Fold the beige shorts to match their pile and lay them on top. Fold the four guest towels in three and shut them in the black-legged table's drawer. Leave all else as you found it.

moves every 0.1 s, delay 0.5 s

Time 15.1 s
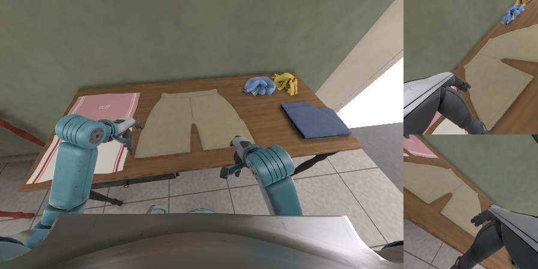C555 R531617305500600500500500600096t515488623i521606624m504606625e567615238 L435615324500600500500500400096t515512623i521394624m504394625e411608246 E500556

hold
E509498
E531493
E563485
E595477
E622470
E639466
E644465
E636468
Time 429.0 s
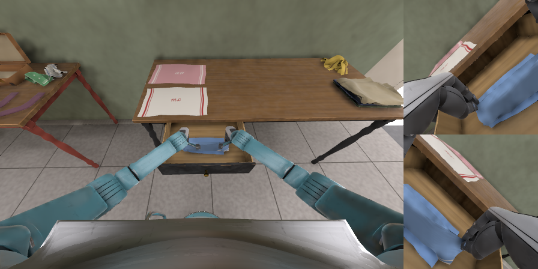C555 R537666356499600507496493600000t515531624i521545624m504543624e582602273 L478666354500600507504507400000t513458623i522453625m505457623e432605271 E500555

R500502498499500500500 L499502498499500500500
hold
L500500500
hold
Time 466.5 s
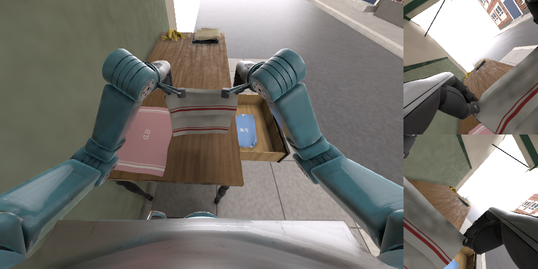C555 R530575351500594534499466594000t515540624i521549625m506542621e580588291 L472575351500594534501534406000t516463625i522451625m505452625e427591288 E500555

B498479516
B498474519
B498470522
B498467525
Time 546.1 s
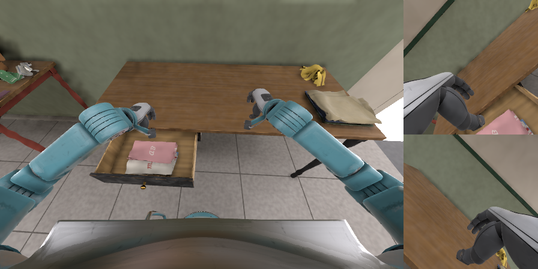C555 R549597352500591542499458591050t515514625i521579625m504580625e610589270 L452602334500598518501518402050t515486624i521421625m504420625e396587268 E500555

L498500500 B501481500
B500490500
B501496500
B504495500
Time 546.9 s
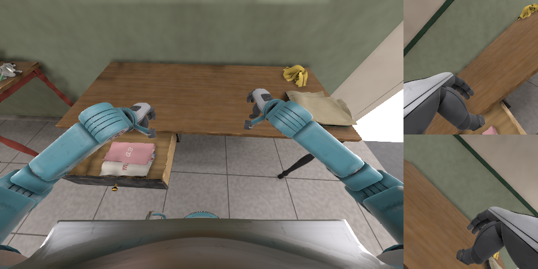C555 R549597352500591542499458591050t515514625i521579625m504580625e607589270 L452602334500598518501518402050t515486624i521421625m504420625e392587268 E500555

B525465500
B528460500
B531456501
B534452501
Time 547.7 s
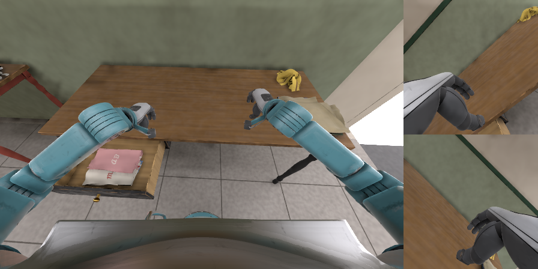C555 R549597352500591542499458591050t515514625i521579625m504580625e610589272 L452602334500598518501518402050t515486624i521421625m504420625e395587270 E500555

B541442500
B541442500
B541443500
B540444500
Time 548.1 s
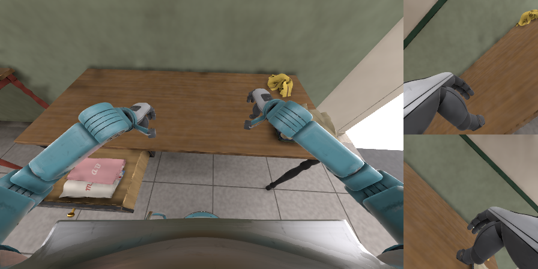C555 R549597352500591542499458591050t515514625i521579625m504580625e610589273 L452602334500598518501518402050t515486624i521421625m504420625e396587270 E500555

B538446501
B536449501
B534452500
B532455500
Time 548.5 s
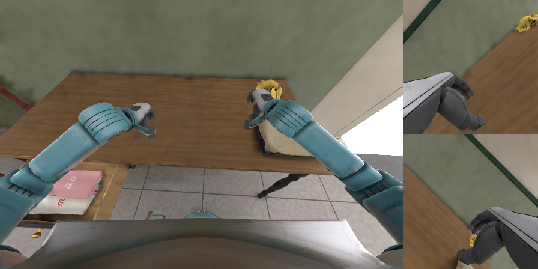C555 R549597352500591542499458591050t515514625i521579625m504580625e610589273 L452602334500598518501518402050t515486624i521421625m504420625e396587270 E500555

B529459500
B526464500
B522470500
B518475500
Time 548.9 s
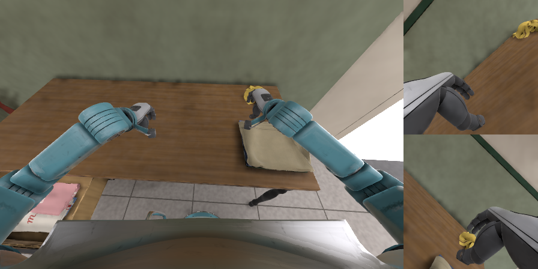C555 R549597352500591542499458591050t515514625i521579625m504580625e609589272 L452602334500598518501518402050t515486624i521421625m504420625e395587270 E500555

B514481500
B510487500
B505493500
hold
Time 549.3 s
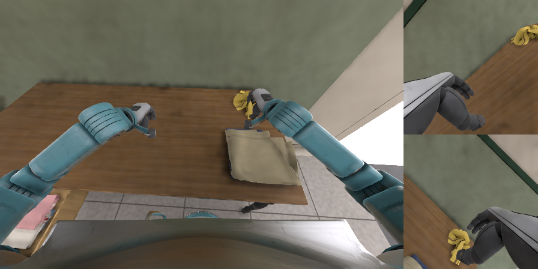C555 R549597352500591542499458591050t515514625i521579625m504580625e608589271 L452602334500598518501518402050t515486624i521421625m504420625e394587269 E500555

hold
hold
hold
hold
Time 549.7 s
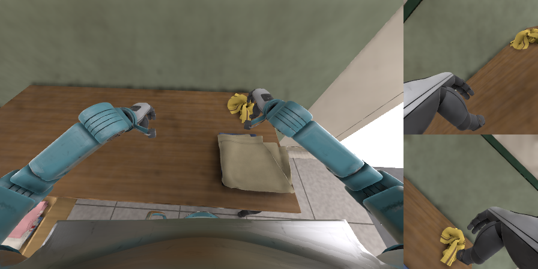C555 R549597352500591542499458591050t515514625i521579625m504580625e607589270 L452602334500598518501518402050t515486624i521421625m504420625e392587268 E500555

hold
hold
R500502500e497505499 L500502500e502504499
R500508500e492518496 L500508500e506516498
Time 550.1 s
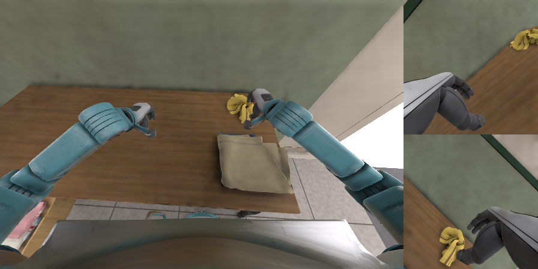C555 R549597352500591542499458591050t515514625i521579625m504580625e607589270 L452602334500598518501518402050t515486624i521421625m504420625e393587268 E500555

R500517500e487533495 L500517500e510529497
R500524501e484541494 L500524501e511537496
R500528501e484542493 L500528501e511538495
R500527501500500500500e486539494 L500527500e510536495
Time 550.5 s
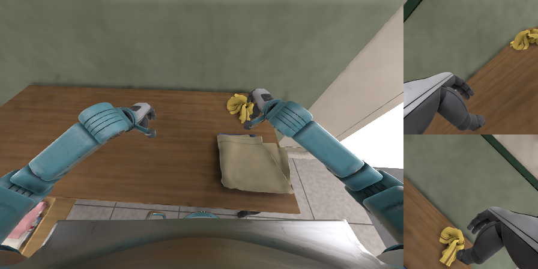C555 R549597352500591542499458591050t515514625i521579625m504580625e607589270 L452602334500598518501518402050t515486624i521421625m504420625e393587268 E500555

R500524500e488535496 L500524499e508533498
R500522500e487534497 L500522500e509532499
R500521500e486534497 L500521500e510532499
R500516499e485533500 L500516500e512532502
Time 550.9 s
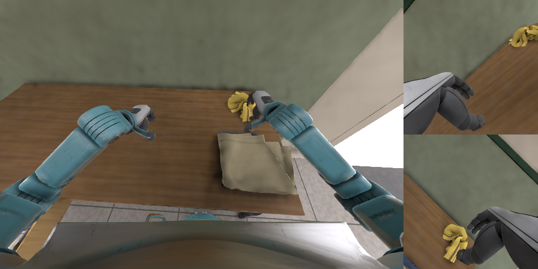C555 R549599349500591542499458591050t515514625i521579625m504580625e601597264 L452604331500598518501518402050t515486624i521421625m504420625e397593263 E500555

Re485525501 Le512525503
hold
hold
hold
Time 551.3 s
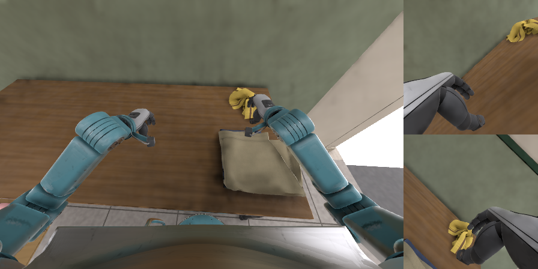C555 R549599346499591542499458591050t515514625i521579625m504580625e596602259 L452604328500598518501518402050t515486624i521421625m504420625e400598258 E500555

hold
hold
B500500498
B501497488
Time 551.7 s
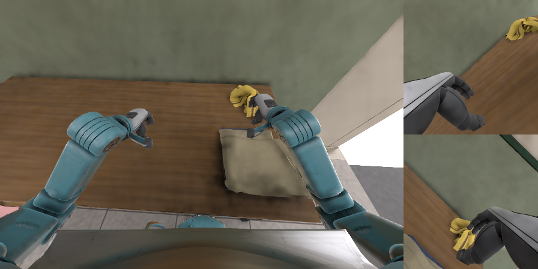C555 R549597344500591542499458591050t515514625i521579625m504580625e592604258 L452601326500598518501518402050t515486624i521421625m504420625e404600258 E500555

B502491471
B503486454
B503482443
B503481437
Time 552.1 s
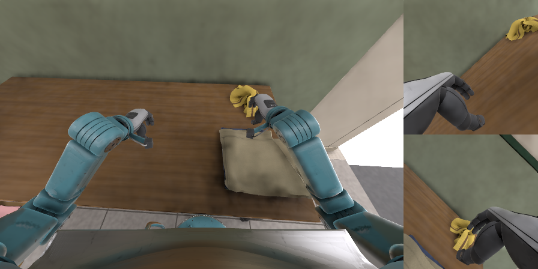C555 R549597344500591542499458591050t515514625i521579625m504580625e592604258 L452602326500598518501518402050t515486624i521421625m504420625e404600258 E500555

L500500499 B503481437
B503484444
B503487456
B502492472
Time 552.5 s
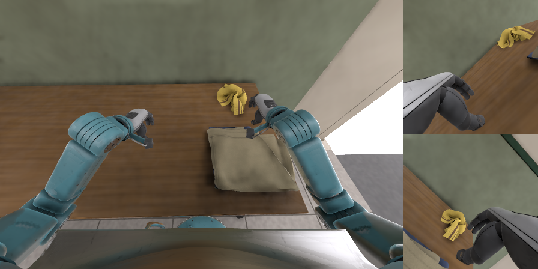C555 R549597344500591542499458591050t515514625i521579625m504580625e592604258 L452602326500598518501518402050t515486624i521421625m504420625e404600258 E500555

hold
hold
L500500502t500499500 B500500500
L506500512502500500500t500495500i500505500m500505500
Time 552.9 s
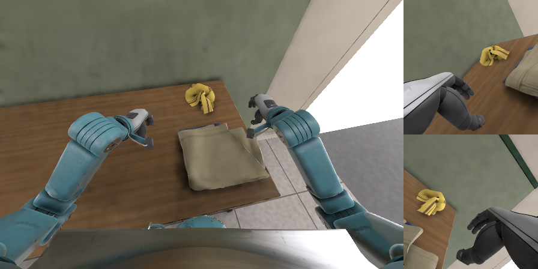C555 R549597344499591542499458591050t515514625i521579625m504580625e592604258 L452602326500598518501518402050t515486624i521421625m504420625e403600258 E500555

L513500522504500500500
L514501527505500500500t500495500i500505500m500505500
L514501529505500500500t500496500i500505500m500505500
L515500529505501500500t500497500m500504500
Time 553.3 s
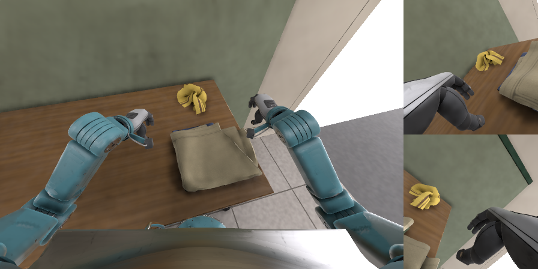C555 R549597344500591542499458591050t515514625i521579625m504580625e592604258 L452602326500598518501518402050t515485624i521421625m504420625e404600258 E500555

L515500528505501500500t500500501i501500500m500500501
L514500528505500500500t501492499i500505499m500502500
L515500528505500500500t500499500i500501500m500501500
L515500528505500500500t500494499i500504500m500503499
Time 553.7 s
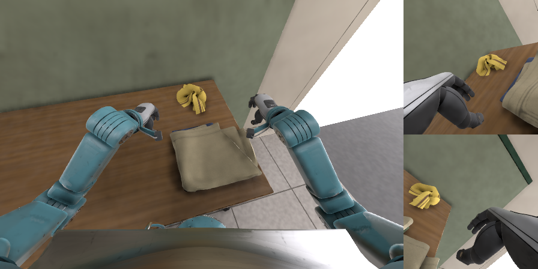C555 R549597344500591542499458591050t515514625i521579625m504580625e592604258 L457602337500597524502524403038t515480624i521427625m504427625e410601264 E500555

L514501528505501499500t500502500i500499500m500501500
L513505524505501499500i500499500
L511508520505500500500
L511510517504500500500
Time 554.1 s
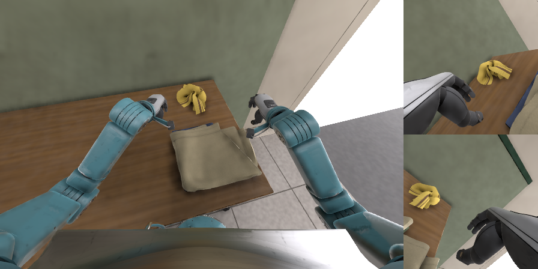C555 R549597344500591542499458591050t515514625i521579625m504580625e592604258 L463602349500595530501530405030t516475624i521431625m504429625e416600270 E500555

L511509517504501500500
L511509518505501500500e507499505
L511510518505501499500e507499505
L511511517504500499500e510499504
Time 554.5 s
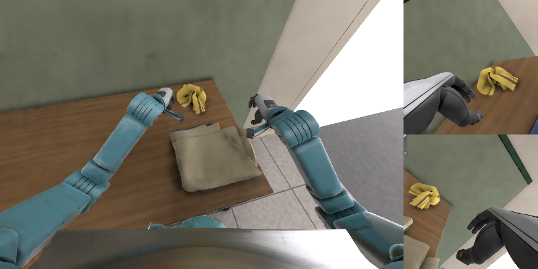C555 R549597344500591542499458591050t515514625i521579625m504580625e592604258 L469604360500593536500536407031t515477624i521430625m504430625e421600274 E500555

L511510517504500500500
L512510517504501500500
L511510518504501500500
L511510518504500500500
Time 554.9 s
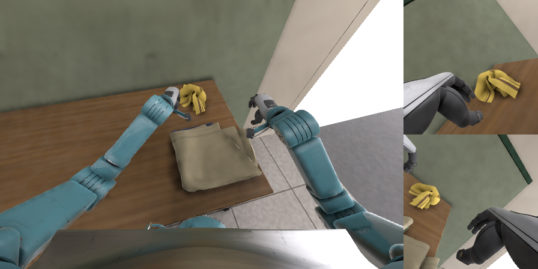C555 R549597344500591542499458591050t515514625i521579625m504580625e592604258 L473607368500591542499542409032t515477624i521430625m504430625e425599276 E500555

L510509516504500500500
L507505510
hold
L500501500501500500500
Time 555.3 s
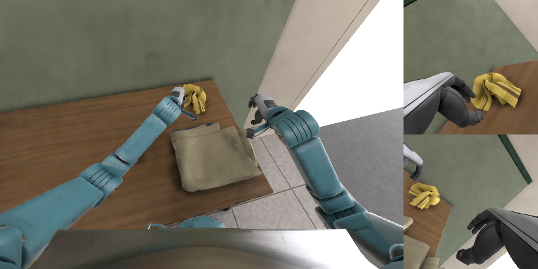C555 R549597344500591542499458591050t515514625i521579625m504580625e592604258 L478612376501589546499546411032t515477624i521430625m504430625e430599278 E500555

hold
hold
hold
L497500500 B500499499
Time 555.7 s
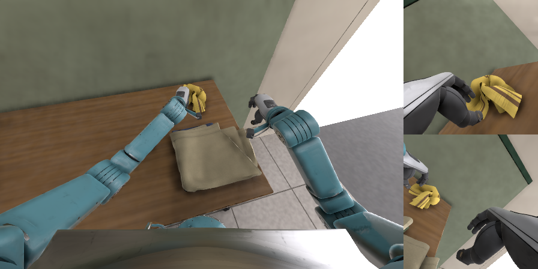C555 R549597344500591542499458591050t515514625i521579625m504580625e592604258 L481614380501587549499549413032t515477624i521430625m504430625e434598280 E500555

L492500498500499500500 B501498496
L485500497500498500500 B502496491
L478500496500497500500 B502494487
L473500495500497500500 B502492484
L470500492500496500500 B503491482
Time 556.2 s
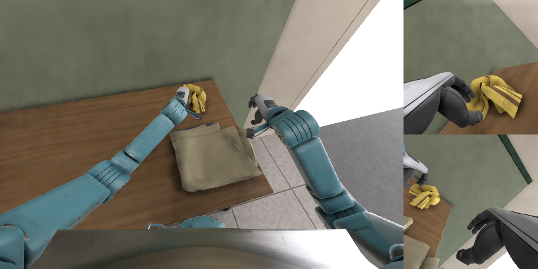C555 R549597344500591542499458591050t515514625i521579625m504580625e592604258 L481614380501587550499550413032t515477624i521430625m504430625e434598279 E500555

L468500492500496500500e477502490 B503491480
L467500492500496500500e477501490 B503491480
L469500492500496500500e479500489 B503491481
L473500492500496500500 B503492484
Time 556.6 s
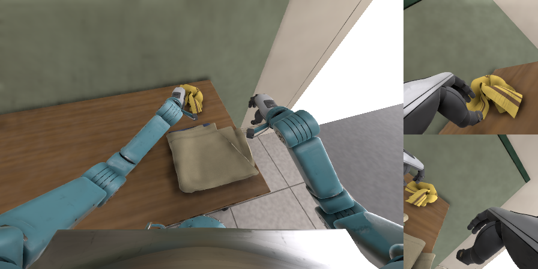C555 R549597344500591542499458591050t515514625i521579625m504580625e593604257 L473614379499587550502550413032t515477624i521430625m504430625e429600277 E500555

L478500494500497500500 B503494487
L484501495499498500500 B502496490
L491500497 B501497495
hold
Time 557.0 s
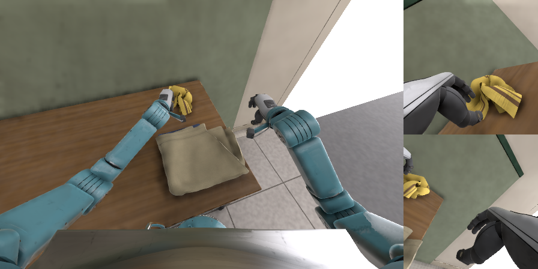C555 R549597344500591542499458591050t515514625i521579625m504580625e593604257 L460614375496586550506550414032t515477624i521430625m504430625e420600272 E500555

hold
hold
hold
hold
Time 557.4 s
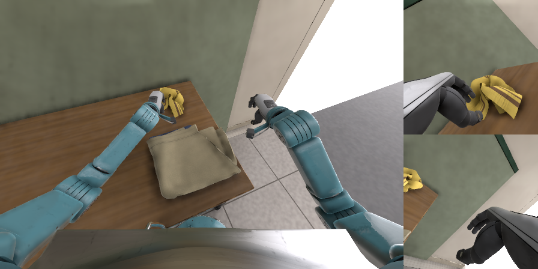C555 R549597344500591542499458591050t515514625i521579625m504580625e592604258 L452614372495587549510550414032t515477624i521430625m504430625e415601269 E500555

L497497505494497499500t500499500i500501500m500501500
L494495509489494498500t500496500i500502500
L493493512486493498500t500499500i500501500
L493493511486493498500t500496500i500502500m500502500
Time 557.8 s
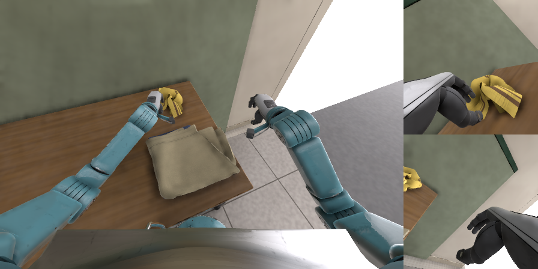C555 R549597344500591542499458591050t515514625i521579625m504580625e592604258 L451614372495587549510550414032t515477624i521430625m504430625e415601269 E500555

L493492511486493497500t500501500i500499500m500499500
L493494511486493497500m500499500
L494499511488493497500m500499500
L495505511490494497500
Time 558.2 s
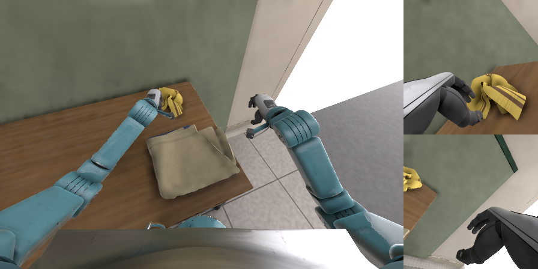C555 R549597344500591542499458591050t515514625i521579625m504580625e592604258 L450613374494591540515540410029t516475624i521431625m504431625e418597275 E500555

L495508511491495498500
L495508512491496498500
L495507513492496497500
L495507512492495497500
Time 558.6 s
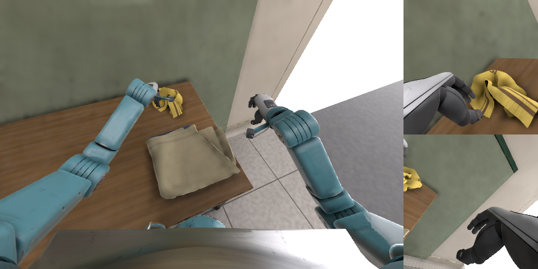C555 R549597344500591542499458591050t515514625i521579625m504580625e592604258 L447611378495598520526521406029t515475624i521431625m504430625e423591285 E500555

hold
hold
L500500500
L500500500500500500500
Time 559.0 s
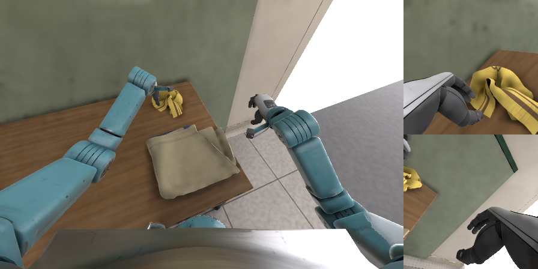C555 R549597344500591542499458591050t515514625i521579625m504580625e592604258 L445614383498600506533506406030t515476624i521431625m504430625e427585292 E500555

hold
L500504501500498500500
L500510503500495500500
L499515504500493500500
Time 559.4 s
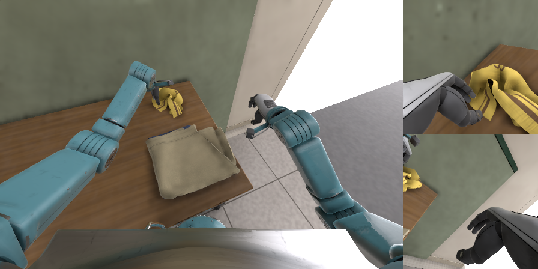C555 R549597344500591542499458591050t515514625i521579625m504580625e592604258 L444616385500600500537500407030t515476624i521431625m504430625e429582294 E500555

L499517503500492500500
L499515502500493500500
L500511501
L500508501
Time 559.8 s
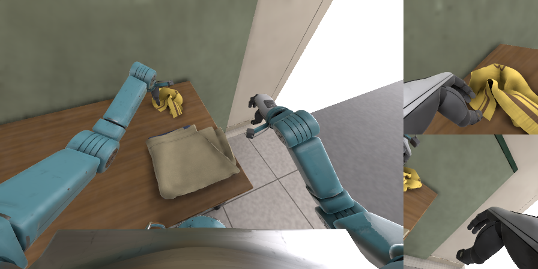C555 R549597344500591542499458591050t515514625i521579625m504580625e592604258 L444618385500600500540500408030t515476624i521431625m504430625e431582294 E500555

L500508500
L500506500
hold
hold
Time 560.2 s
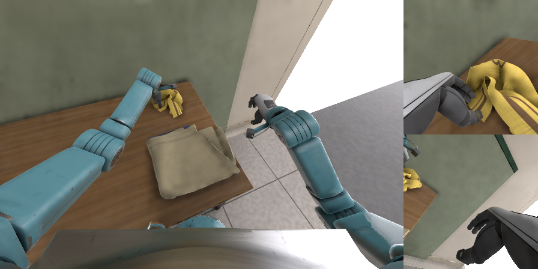C555 R549597344500591542499458591050t515514625i521579625m504580625e592604258 L443624386500600500548500412030t515476624i521430625m504430625e433582295 E500555

hold
L500501500
L500502500
L500503500
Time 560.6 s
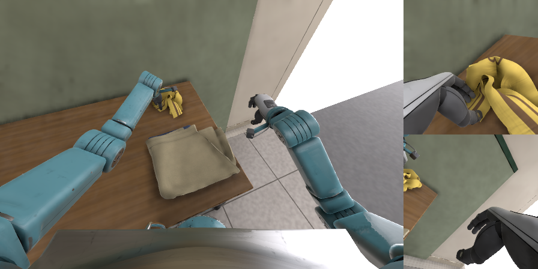C555 R549597344500591542499458591050t515514625i521579625m504580625e592604258 L443626386500600500548500412030t515476624i521431625m504430625e434582295 E500555

L500504500
L500504500
L500504500
L500504500
L500505499
hold
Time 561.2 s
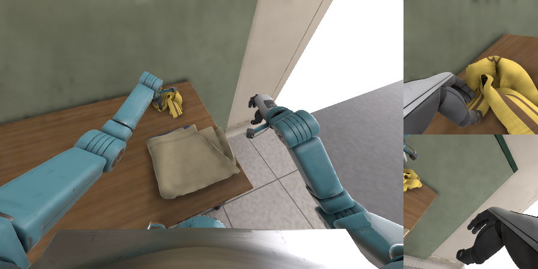C555 R549597344500591542499458591050t515514625i521579625m504580625e592604258 L443627386500600500548500412030t515476624i521431625m504430625e434582294 E500555

Lt500500501
Li500500501
hold
L500505500
hold
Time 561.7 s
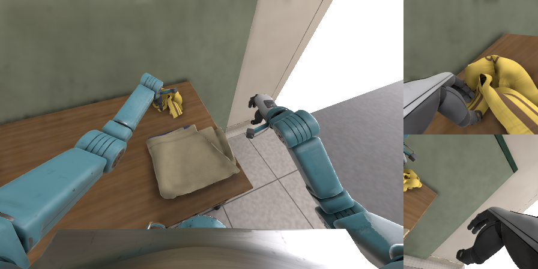C555 R549597344500591542499458591050t515514625i521579625m504580625e592604258 L443628387500600500548500412030t515475624i521431625m504431625e434583295 E500555

L500505499
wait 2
Lt500496500i500504500m500502501
Lt500493499i500507499m500505500
Lm500505500
Lt500494500i500507500m500506500
Lm500505500
Lt500497500i500505500m500505500
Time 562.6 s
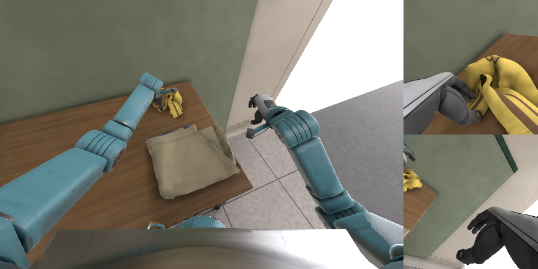C555 R549597344500591542499458591050t515514625i521579625m504580625e592604258 L444627387500600500548500412029t515475625i521431626m504431625e434583295 E500555

Lt500495500i500507500m500505500
Lt500494500i500507500m500505500
Li500507500m500505500
Lt500494500i500508499m500506500
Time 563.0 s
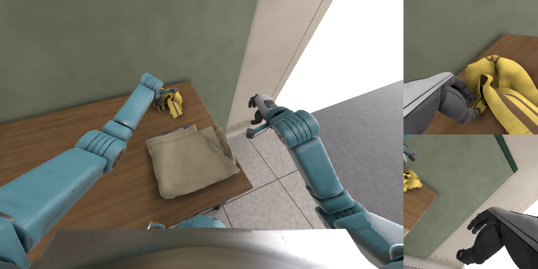C555 R549597344500591542499458591050t515514625i521579625m504580625e592604258 L444627387500600501548501412015t515468625i521439626m504438625e434583295 E500555

Lt500492499i500508498m500506500
Lt500496499m500506499
Lt502480494i499513495m501506497
Lt504466485i497521490m501511494
